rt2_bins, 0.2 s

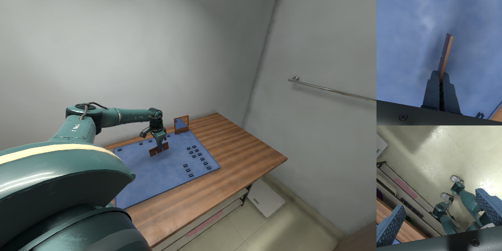R 369 -279 420, 0 -1 -100, -76 -65 1, 110. L 437 558 85, 0 0 -100, 25 97 0, 3. Base. Head 40 34. Camera 96 56 623, 64 53 -56, 64 -77 0

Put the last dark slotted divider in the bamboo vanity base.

0 128 128 128 128 128 128 0 128 128 128 128 128 128 255 116 139 138 128 128
